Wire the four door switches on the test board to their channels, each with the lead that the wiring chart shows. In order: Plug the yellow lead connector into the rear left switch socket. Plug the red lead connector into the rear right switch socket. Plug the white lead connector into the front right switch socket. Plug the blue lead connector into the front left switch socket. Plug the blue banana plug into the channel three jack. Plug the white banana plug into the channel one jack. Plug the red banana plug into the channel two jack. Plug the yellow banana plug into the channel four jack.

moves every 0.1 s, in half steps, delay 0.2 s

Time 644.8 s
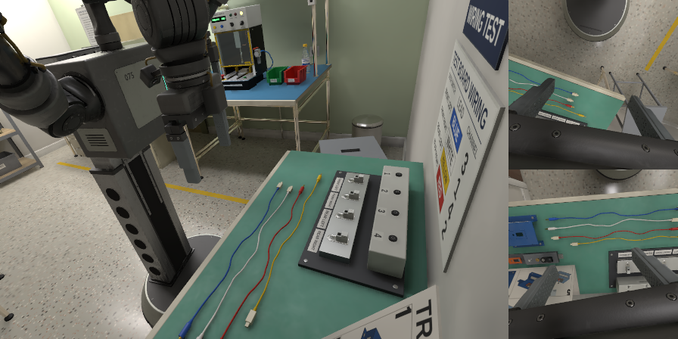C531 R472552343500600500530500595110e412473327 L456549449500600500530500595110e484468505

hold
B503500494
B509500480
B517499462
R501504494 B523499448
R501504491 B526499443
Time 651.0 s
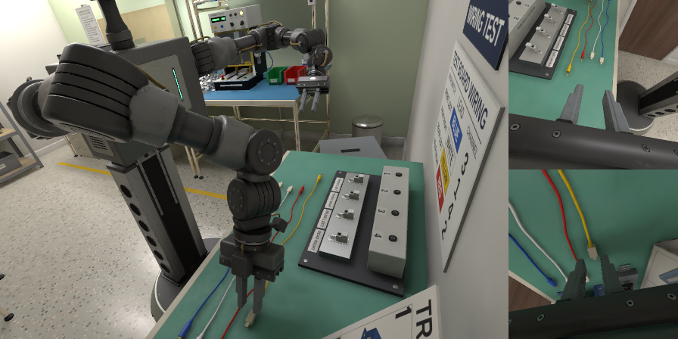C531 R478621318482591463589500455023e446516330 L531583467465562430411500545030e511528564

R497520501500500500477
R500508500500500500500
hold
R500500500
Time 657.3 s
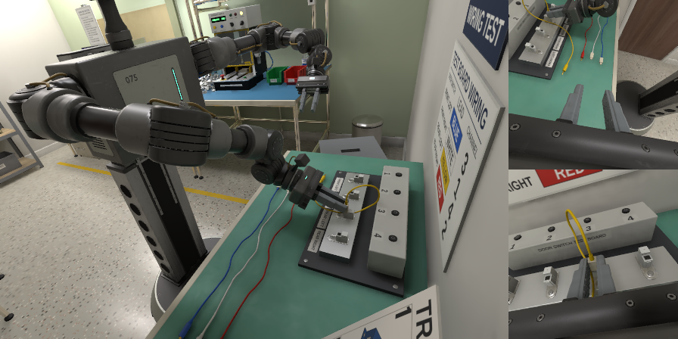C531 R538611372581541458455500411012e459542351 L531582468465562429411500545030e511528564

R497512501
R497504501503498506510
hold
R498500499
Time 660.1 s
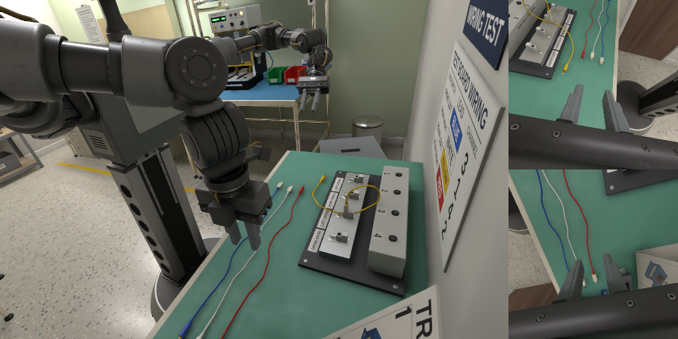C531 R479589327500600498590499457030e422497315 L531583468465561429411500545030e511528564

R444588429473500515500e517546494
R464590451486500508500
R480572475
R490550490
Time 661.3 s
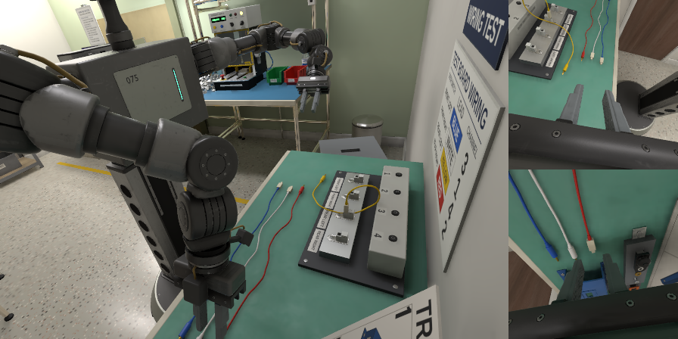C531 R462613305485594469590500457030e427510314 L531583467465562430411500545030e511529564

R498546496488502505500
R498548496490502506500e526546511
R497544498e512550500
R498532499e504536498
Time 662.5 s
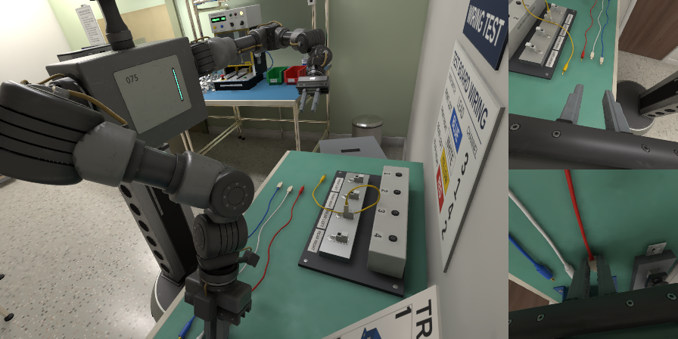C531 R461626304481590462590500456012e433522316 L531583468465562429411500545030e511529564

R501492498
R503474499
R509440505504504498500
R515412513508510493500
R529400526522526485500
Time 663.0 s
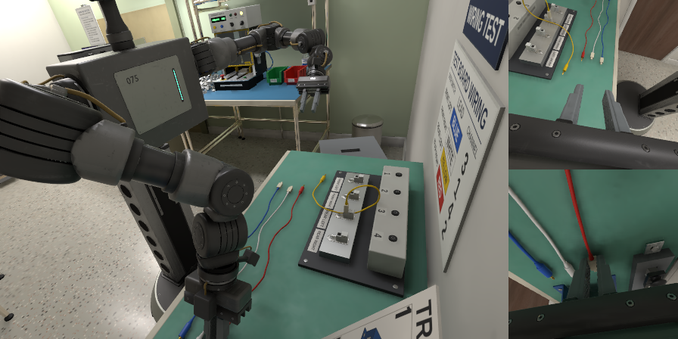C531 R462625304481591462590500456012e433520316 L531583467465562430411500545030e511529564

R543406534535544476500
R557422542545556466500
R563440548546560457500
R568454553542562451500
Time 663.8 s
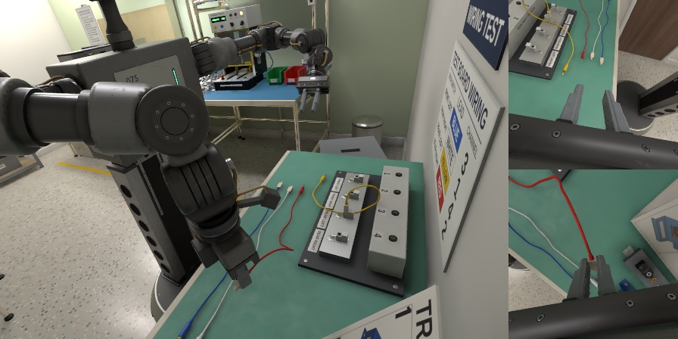C531 R480596319513599506550499413012e413510306 L531583467465562429411500545030e511529564

R583488560512562435500e491554488
R585490561505560436500e524552502
R583490560499560437500e561554519
R585494561492560438500e603554546
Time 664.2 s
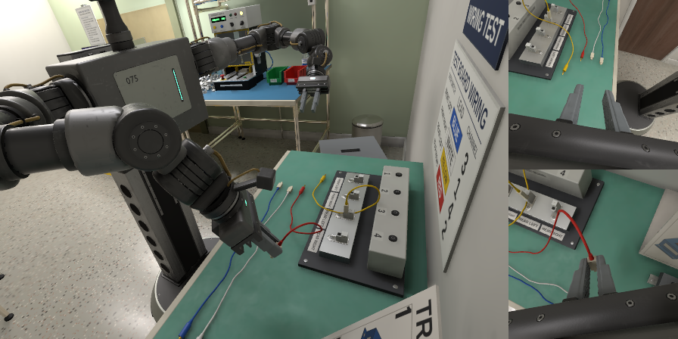C531 R496593330554584503509498400012e406520301 L531582467465562430411500545030e511529564

R588496560487558442500e637560575
R594508568486546453500e650568600
R597522572487532467500e636572609
R576552560492518482500e599550592
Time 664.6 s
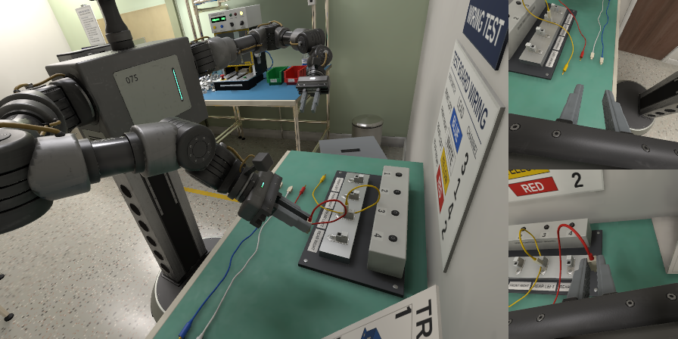C531 R513592341578556474469499405012e423530308 L531583467465562430411500545030e511529564

R549574540
R522572517
R508550507
R501528503
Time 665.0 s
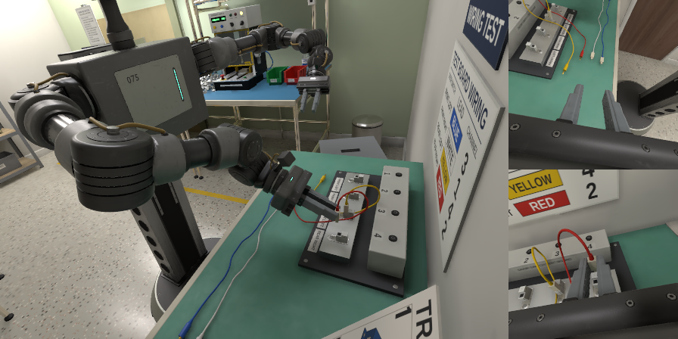C531 R528600353581542459455500411012e444540326 L532583468465561429411500545030e511528564

hold
hold
hold
hold
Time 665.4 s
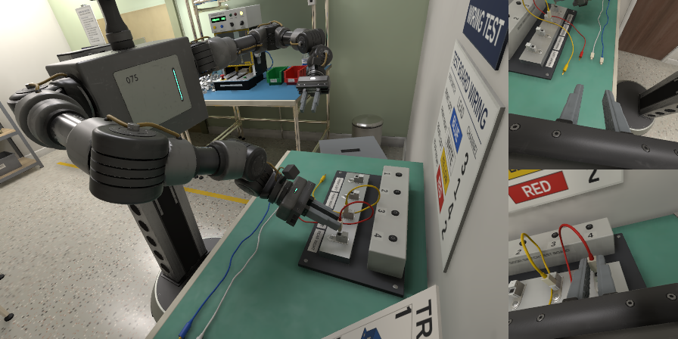C531 R529607354581542459455500411012e446540329 L531583467465562430411500545030e511528564

R498502499
R498506499
R498510499
R499512502
R499512502
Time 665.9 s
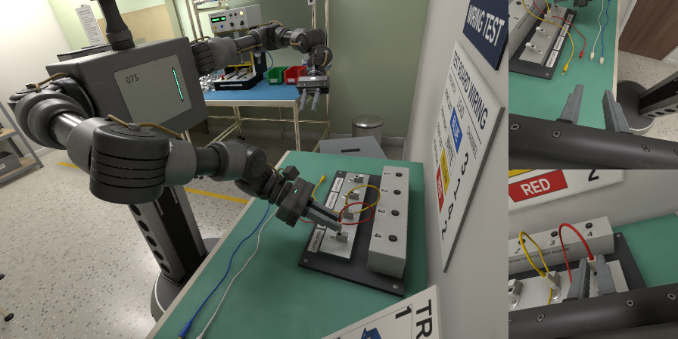C531 R529608354581542459455500411012e446541329 L531583468465562429411500545030e511528564

R500512500
R500512500
R498514499499500502500
R498516499500498504500
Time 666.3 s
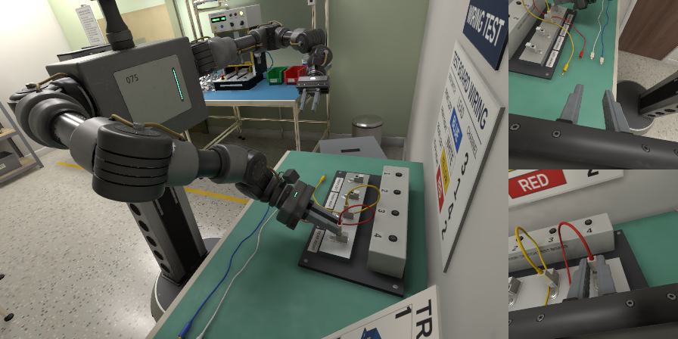C531 R529610354581542459455500411012e447541330 L531583468465562429411500545030e511528564

R498520499501498505500
R497524501
R497526501
R497526501
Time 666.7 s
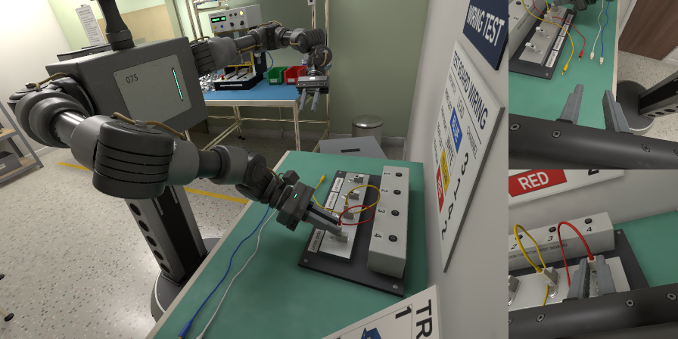C531 R529611354581541459455500410012e447540331 L531582468465561429411500545030e511528564

hold
hold
hold
R497512501
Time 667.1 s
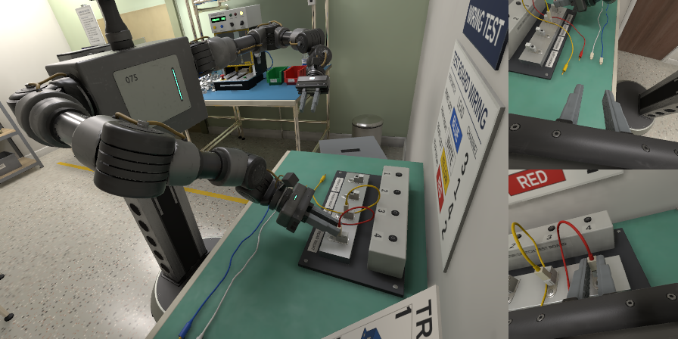C531 R529612354582541459455500411012e448541331 L531582468465561429411500545030e511528564

R497504501502500508510
hold
hold
hold
R497496501
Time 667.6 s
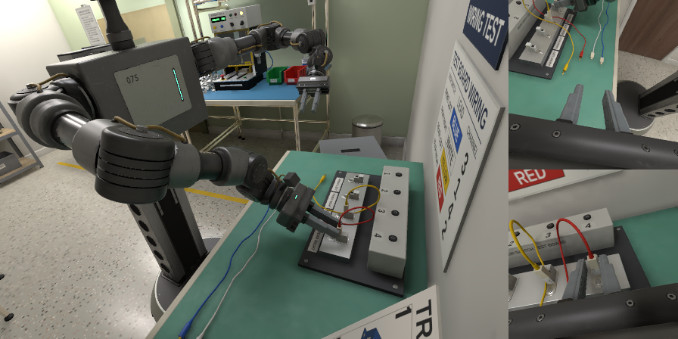C531 R529612354580544459455499411022e447542330 L532583467465562430411500545030e511529564

R486490508
R470480515
R460468521500498500500
R457460522
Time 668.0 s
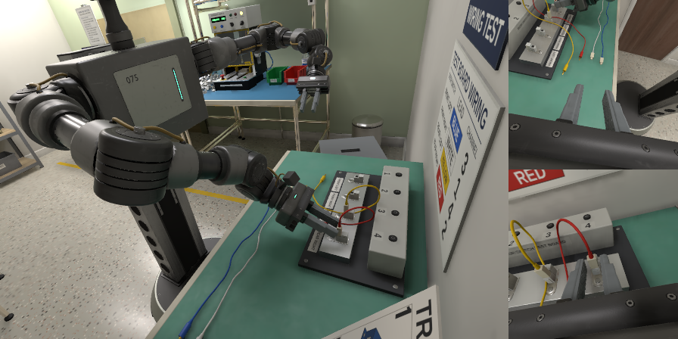C531 R528611355580544460455499411022e446543330 L531583468465561429411500545030e511528564

R459454523500496500500
R459452518502492501503e460578486
R459444507503476506500e452488451
R455440497504458514500e429402411
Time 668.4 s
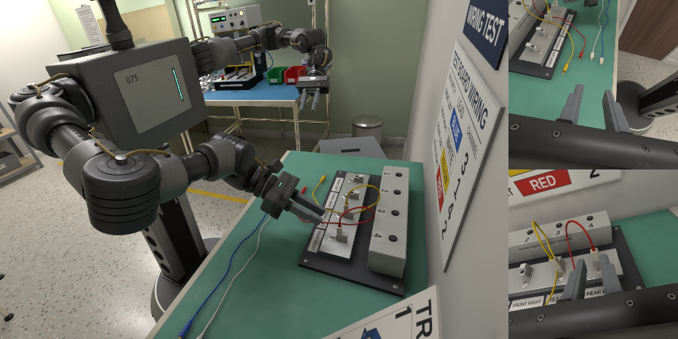C531 R520604359581545461457499410022e440552325 L531583468465561429411500545030e511528564

R445442484504440521505e379380389 L493500492
R433458473504426525500e338422393 L486502476503500499500
R426468460502418524500e326446409 L475504451512500495500
R424476452499414525500e347456437 L465508424529500486500
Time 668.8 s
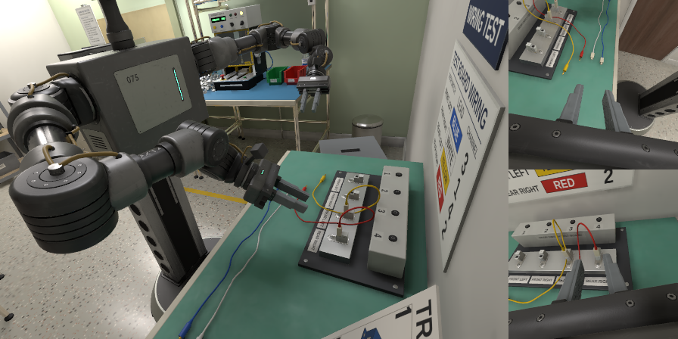C531 R511594359583553482480498402030e426542311 L531583467465561429411500545030e512528564

R422482448496412528500e383452462 L457514406545500478500e573462397
R421486445491410527500e424448479 L454518400556502470500e589442346
R418492441488412525500e461448491 L455522402562500469500e585430304
R419490440485412522500e493442500 L458520404561500466500e566414270
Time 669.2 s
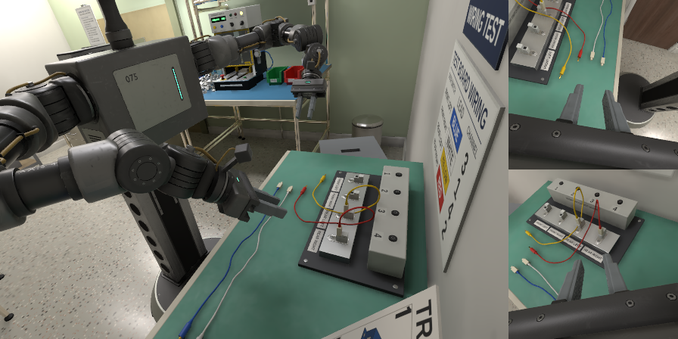C531 R496588350570567525535498406030e397533297 L525584454470575441411499545030e520524553

R414492437485422519500 L458528409561500466500
R405492429488442514500 L457534410561502466500
R395494421491462508500 L458542416562500469500
R389496417495480504500 L458550420559500470500e431478232
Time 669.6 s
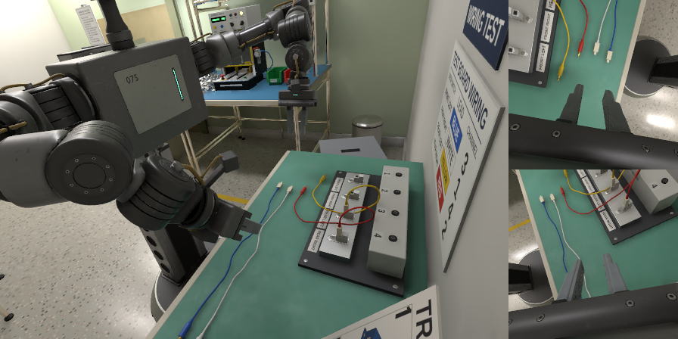C531 R480587338537579549580499441030e392522296 L517589435488597478411499545030e534510510

R391498421 L461560427555500472500e401492256
R398498425 L470572441543502478500e394504300
R409500434 L478580457528502484500e407518354
R433500452 L490570478e444526417
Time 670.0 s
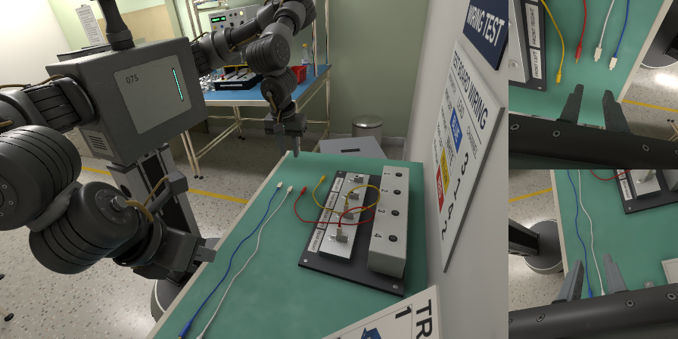C531 R460587323526582551589499455030e379519295 L509599419508598518411499545030e523504458

R459500472 L496550491504500498500
R481498485 L500526500
R494498494
hold
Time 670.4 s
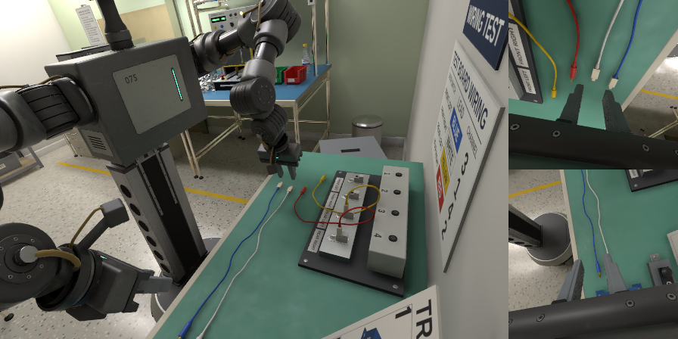C531 R446587312526582551589499455030e367519295 L506612413515594531411500545030e510508437

hold
L501508503501500498493
L501522505502500497500
L501536505507500495500
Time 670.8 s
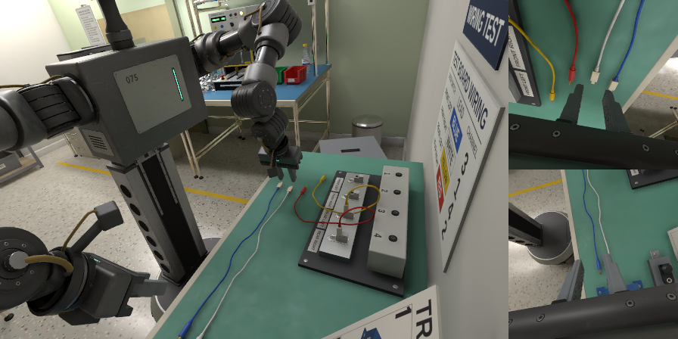C531 R445586311526582551589500455030e367519295 L506613413515594531411499545030e511509437

L501544505511498493500
L500546504
L498540503504500498500
L501530503
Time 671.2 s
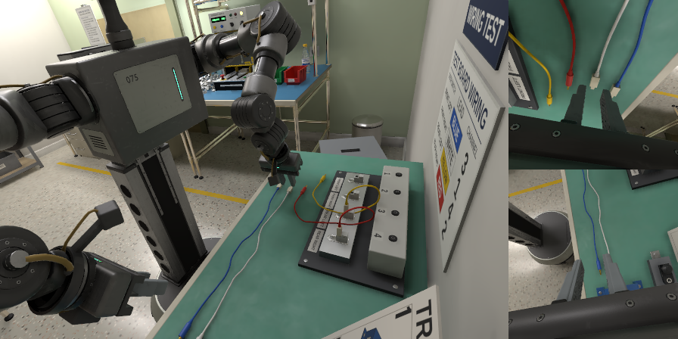C531 R445586312526582551589500455030e367519295 L507620414518592535411500545023e508515433

L501520503500500500477
hold
hold
hold
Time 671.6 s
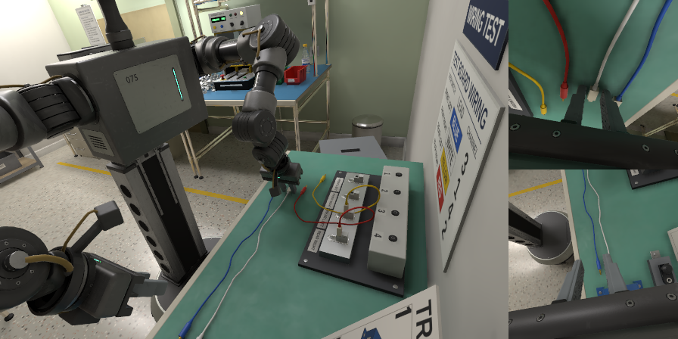C531 R445586311526582551589500455030e367519295 L507626415519591537410500544023e508521431

hold
hold
L500490500
L501472498500498500500
L503446499495486501500
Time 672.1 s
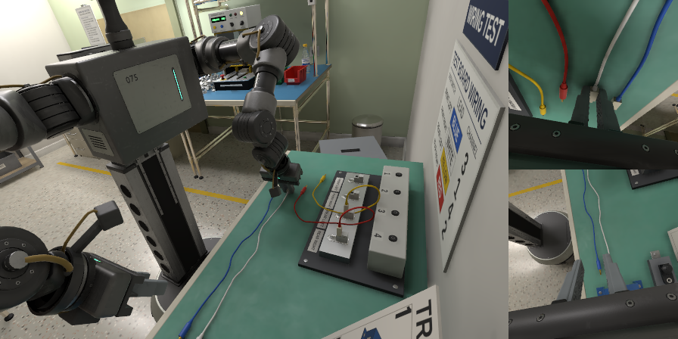C531 R445586311526582551589500455030e367519295 L506626415519591537410500544012e508521431

L504430498488470505500
L505430499477450508500
L509438496467434509500
L511446493459426507500
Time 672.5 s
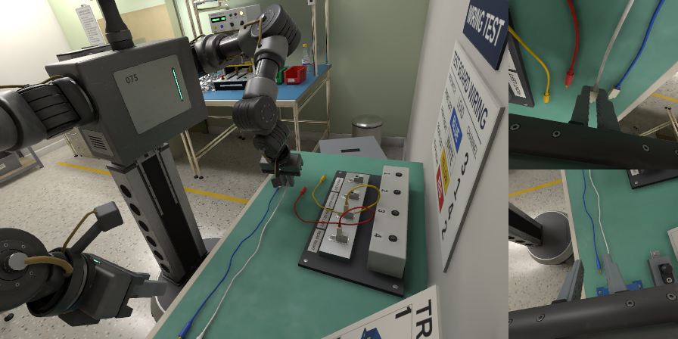C531 R445587311526582551589500455030e367519295 L507617414515593535407501536012e510514435

L513450489455426502500
L517452487452428495500e552480611
L521454484453428489500
L524460482454428483500
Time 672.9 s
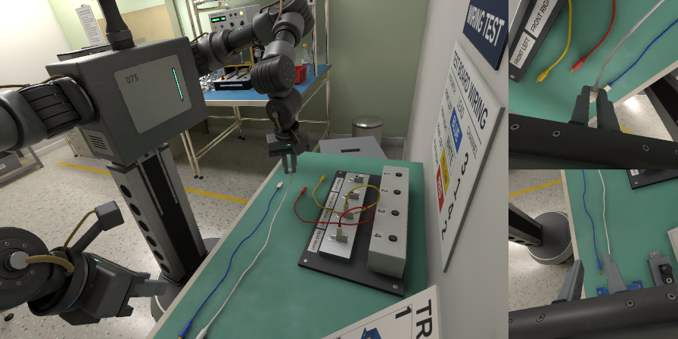C531 R445586311526582551589500455030e367519295 L509606413500599513401501489012e523508456

L529464478457428478500
L536470474460428473500
L542474471465428468500
L551478465464436458500e464472431
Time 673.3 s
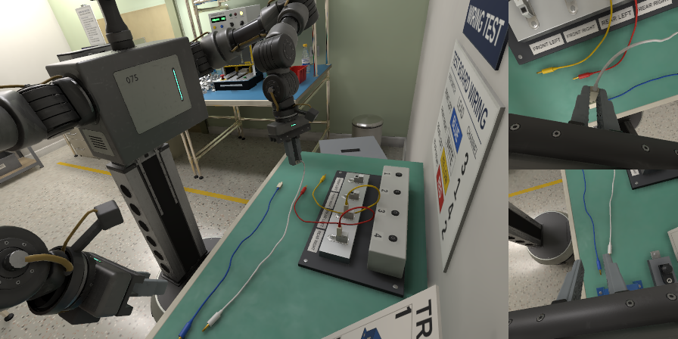C531 R445586312526582551589500455030e367519295 L514598409512598484418500443012e529505471

L560480461464448447500e442464400
L573484457463468437500e431478384
L583488453461486431500e427506379
L591502446465498433500e442544393
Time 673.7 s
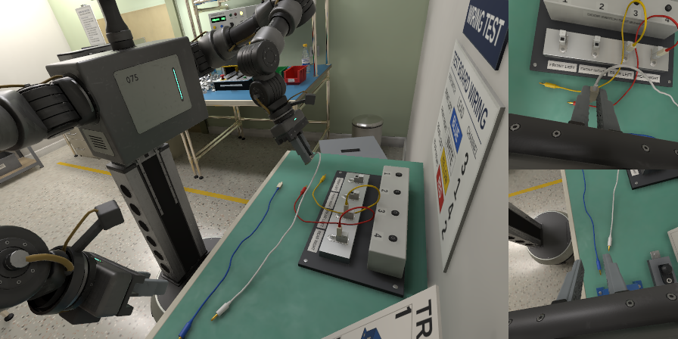C531 R445586312526582551589500455030e367519295 L524593403546584473450499413012e523501460

L591522446471500442500
L572552459483500462500e494600455
L548572472e518602492
L525568489e529584514
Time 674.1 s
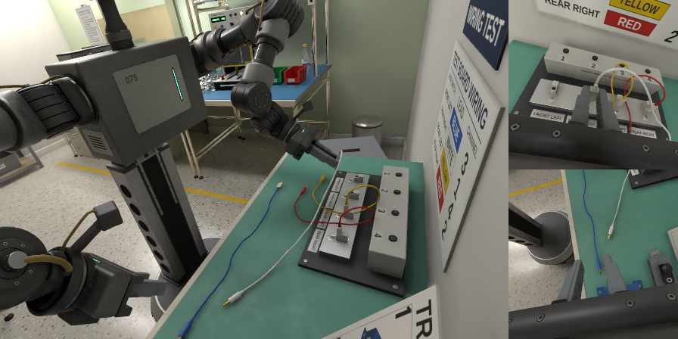C531 R445586311526582551589500455030e367519295 L540593393577549461455499411012e513507440

L510548499e520556514
L502526501
hold
hold
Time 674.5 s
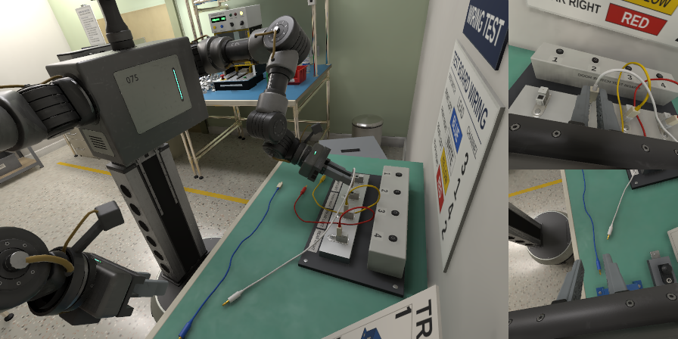C531 R445586311526582551589500455030e367519295 L547605389581542459455499411012e516523440

hold
hold
hold
hold
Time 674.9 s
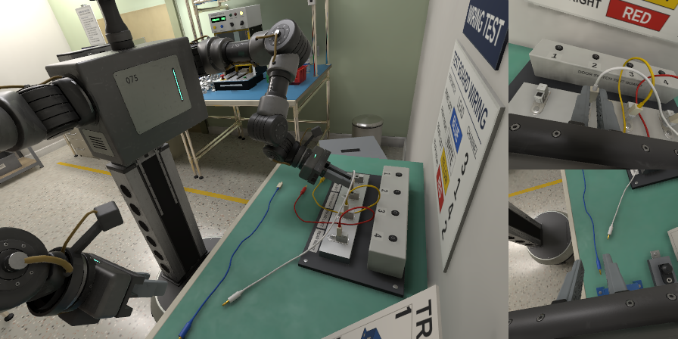C531 R445586311526582551589500455030e367519295 L547607389581542459455499411012e517525441

L502504501501500498500
L502508504e509518508
L502512504e512522511
L502512504e513522514
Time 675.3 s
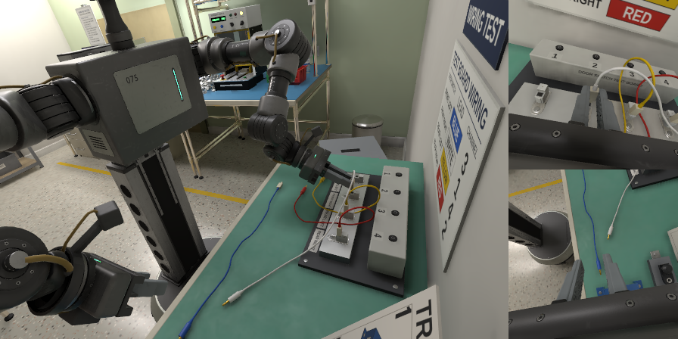C531 R445586311526582551589500455030e367519295 L547607389581542459455500411012e517525440

L500512500e507520511
L500512500e511522513
L500512500e509520512
L499514502502502501500e510516515
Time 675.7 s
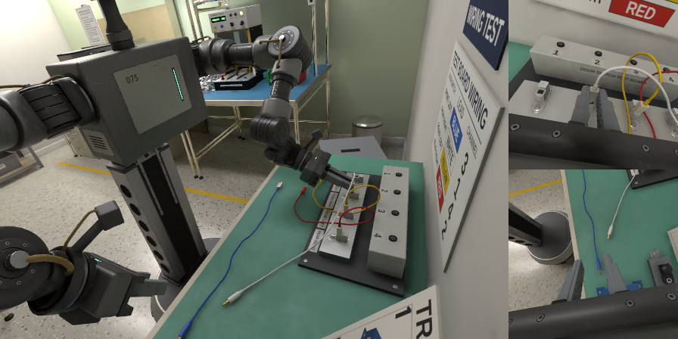C531 R445586311526582551589500455030e367519295 L547609390581542459455500411012e519529443

L499516502502502504500e510512515
L499520502e510514515
L499522502e508518514
L498524503e507518511
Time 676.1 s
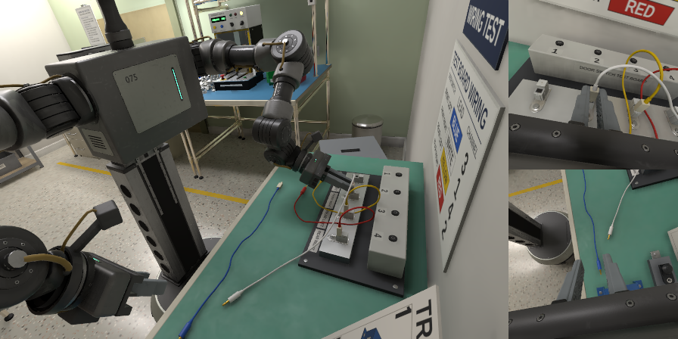C531 R445586312526582551589500455030e367519295 L547610389581541458454500411012e521532445

L498520503e507514508
hold
hold
hold
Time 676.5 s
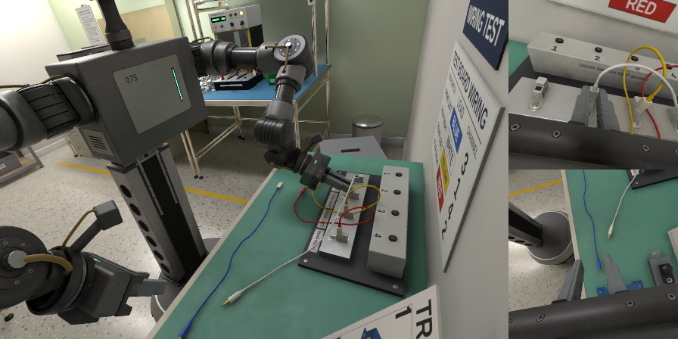C531 R445586312526582551589500455030e367519295 L547612389581541458454500411012e522535447

L499510502
L499504502503498506510
hold
L498502503
hold
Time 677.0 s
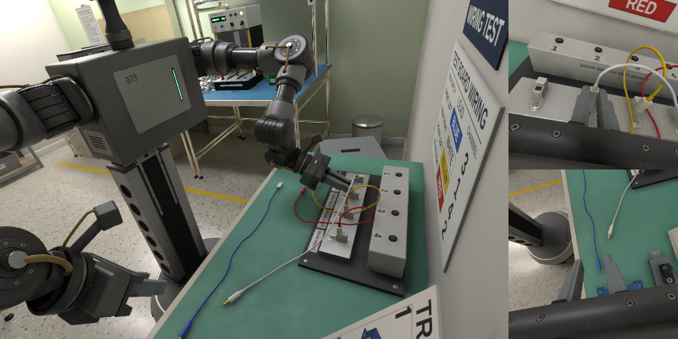C531 R445586311526582551589500455030e367519295 L547612389581541459455500411012e522535448

L496498502
L484492507
L470482515502502504500e493488489
L452460523511510518500e498422499
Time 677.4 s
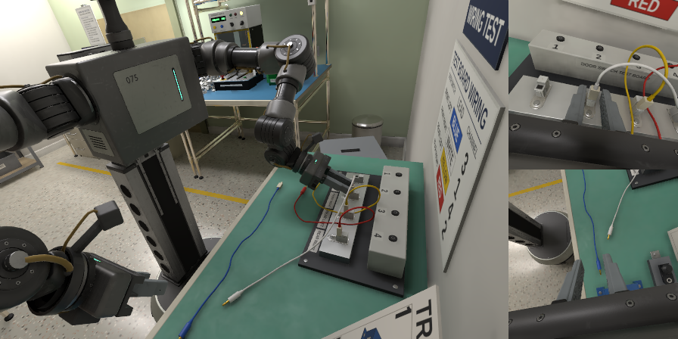C531 R445586311526582551589500455030e367519295 L547612390581543459455500411022e522535448

L443442531519518534500e515370534
L449438533531526546500e537362593
L457440526539534553508
L464440518544544556500
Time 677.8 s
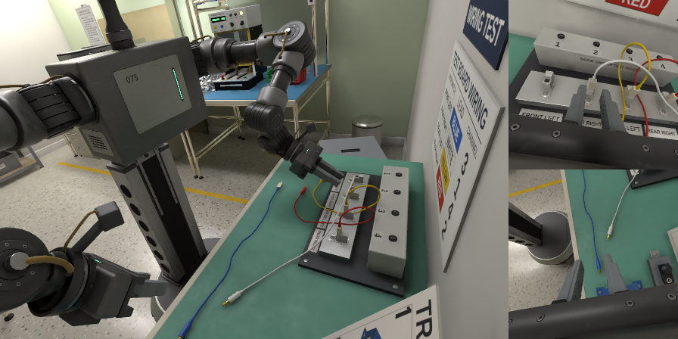C531 R445587311526582551589500455030e367519295 L539605394573554458450501414022e523523449

L465438517549550556500
L457442522554552554500
L449450528560552548500
L442466536564552541500
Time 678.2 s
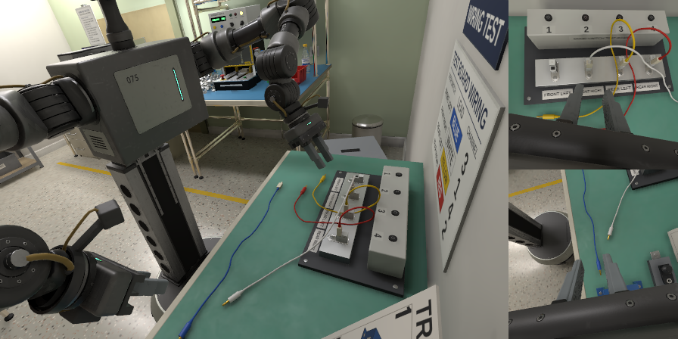C531 R445586312526582551589500455030e367519295 L531594399538586464429502430030e529504471

L443478539567552536500
L441488542568554530500e433470388
L436494544568556523500e414470374
L429510547551564511500e424476400
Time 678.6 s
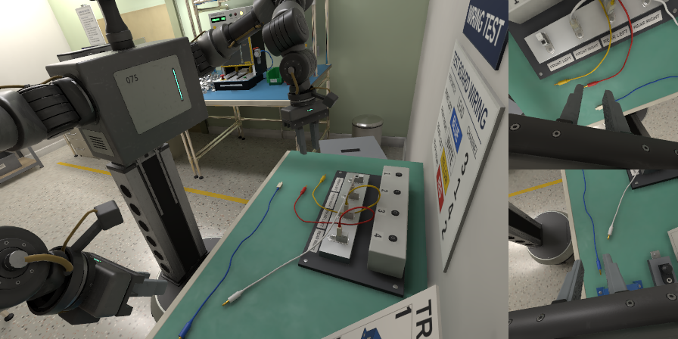C531 R445586312526582551589500455030e367519295 L521587405503600497408502460030e523495465

L426528552531572502500
L433554552514576499500
L447578543504576500500
L462596529502560501500
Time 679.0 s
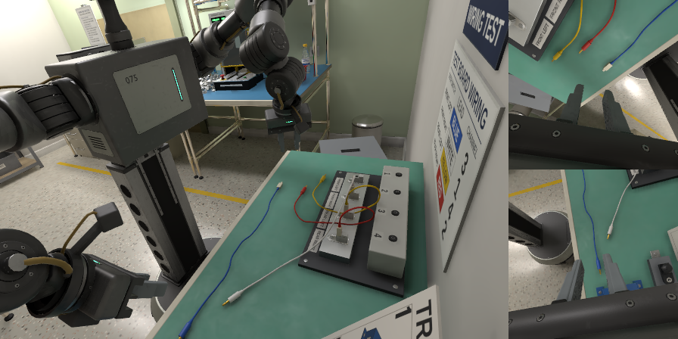C531 R445587311526582551589500455030e367519295 L508589414502595532400501503030e510491446

L477598517502538501500
L487580506500518500500
L495556501
L499528502
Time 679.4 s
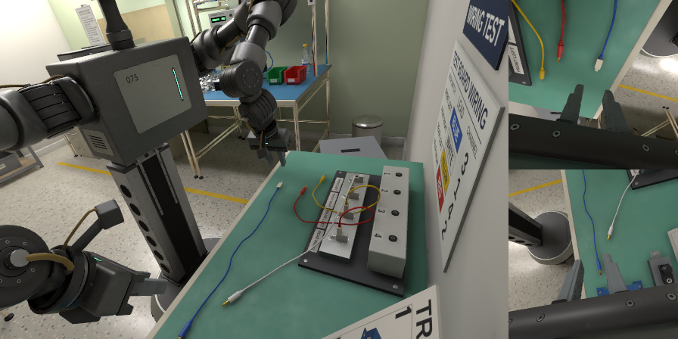C531 R445586312526582551589500455030e367519295 L499606421515594531409501542030e509499440

L499512502
L500502500500500500500
L500500500
hold
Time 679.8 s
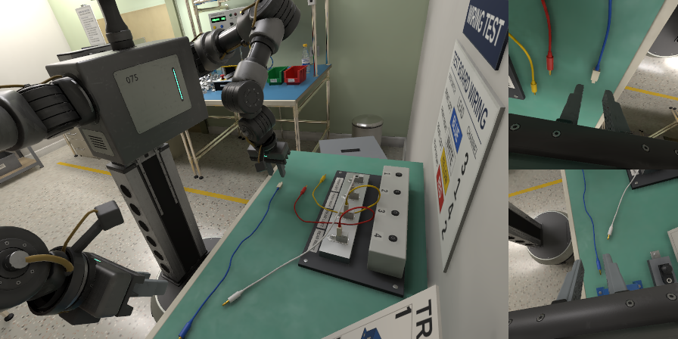C531 R445586312526582551589500455030e367519295 L499613421516594530411501545030e510505438

hold
hold
L501498503
hold
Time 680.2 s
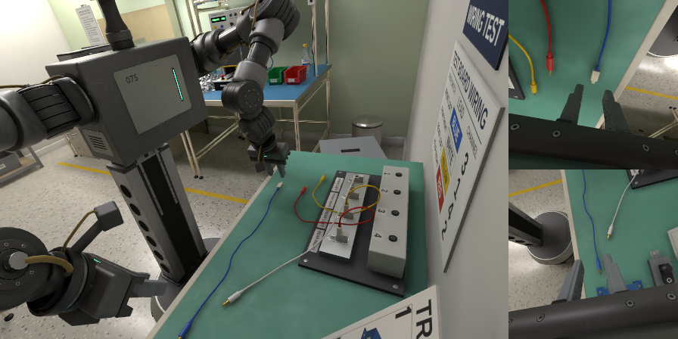C531 R445586311526582551589500455030e367519295 L499613421516594531411501545030e510505438

hold
hold
L501510503503500499493
L501522503505500499500
L501536503509498496500
